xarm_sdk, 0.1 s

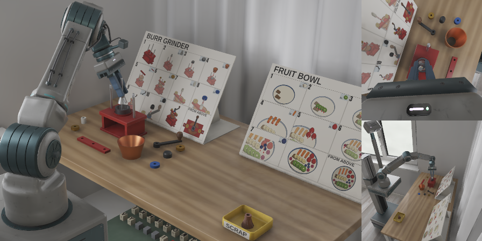R 598 323 146, 18 -40 -90, -92 -40 0, 16. Camera -546 -1069 858, 65 64 -41, 70 -71 1
arm.set_servo_cartesian([598.2, 323.1, 145.5, -179.7, -25.8, -66.4])
arm.set_gripper_position(120)

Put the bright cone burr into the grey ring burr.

arm.set_servo_cartesian([598.2, 323.3, 124.3, -179.7, -25.7, -66.3])
arm.set_gripper_position(68)
